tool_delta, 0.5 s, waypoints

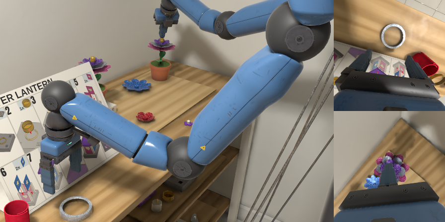R 13 504 1726, -14 90 42, 95 0 31, 0. L -218 631 839, 0 100 0, -42 0 -91, 94. Base. Camera 720, 3 45 89, 100 -7 0

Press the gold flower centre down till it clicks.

R480500452500499500540 L500500500 B500500500
